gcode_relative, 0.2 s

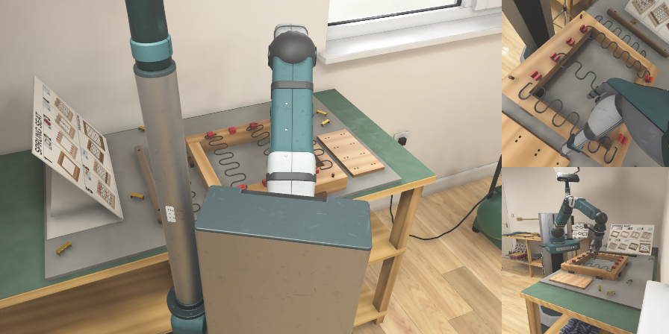R 594 28 124, 13 -55 -82, -46 70 -55, 71, tips 16 -12 123, 15 105 124, 6 44 74. Base. Camera -540 -33 830, 78 14 -61, 17 -99 -1

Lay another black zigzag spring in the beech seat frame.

G91 G1 X0.2 Y-1.1 Z-1.0 A-0.2 B-2.1 C-3.0 S52.6
M100 (thumb) 0.3 16.6 0.7
M100 (index) -0.2 -17.7 1.3
